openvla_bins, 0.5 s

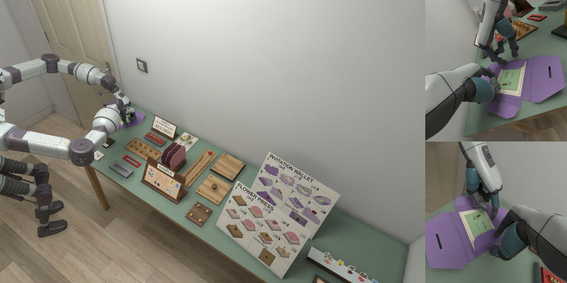R -592 -132 2058, -8 75 66, 49 -54 68, 12, tips 22 35 154, 23 81 155, 9 54 93. L -648 -221 2165, -2 69 73, -90 -33 29, 0, tips 45 -96 117, 40 -137 149, 8 -50 80. Base. Camera 1466, 4 -68 -73

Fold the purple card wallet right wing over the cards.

125 121 130 128 128 128 26 128 128 128 128 128 128 128 128 128 128 128 128 128 128 128 0 128 128 128 128 129 129 128 128 128 128 128 128
